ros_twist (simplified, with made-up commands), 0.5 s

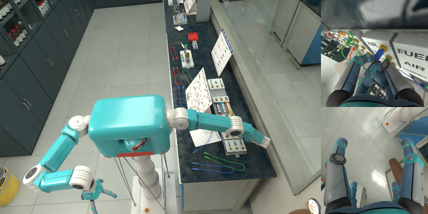R 402 -123 1289, 0 0 -100, 0 100 0, 126, tips 0 -73 123, 72 0 123, 0 72 123, -72 0 123. L -121 727 925, -73 -32 -61, 55 26 -80, 0, tips 0 -17 96, 8 0 123, 0 16 70, -9 0 123. Base. Camera 731 227 2226, -67 -5 -74, 3 100 -8

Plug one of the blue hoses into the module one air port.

right_twist: {linear: {x: 0.000, y: 0.000, z: 0.000}, angular: {x: 0.00, y: 0.00, z: 0.00}}
right_gripper: {position: 0.126}
right_thumb: {thumb_x: 0.000, thumb_y: 0.000, thumb_z: 0.000}
right_index: {index_x: 0.000, index_y: 0.000, index_z: 0.000}
right_middle: {middle_x: 0.000, middle_y: 0.000, middle_z: 0.000}
right_ring: {ring_x: 0.000, ring_y: 0.000, ring_z: 0.000}
left_twist: {linear: {x: -0.003, y: -0.003, z: -0.003}, angular: {x: 0.00, y: 0.00, z: 0.00}}
left_gripper: {position: 0.000}
left_thumb: {thumb_x: 0.000, thumb_y: 0.000, thumb_z: 0.000}
left_index: {index_x: 0.000, index_y: 0.000, index_z: 0.000}
left_middle: {middle_x: 0.000, middle_y: 0.000, middle_z: 0.000}
left_ring: {ring_x: 0.000, ring_y: 0.000, ring_z: 0.000}
cmd_vel: {linear: {x: 0.000, y: 0.000}, angular: {z: 0.000}}
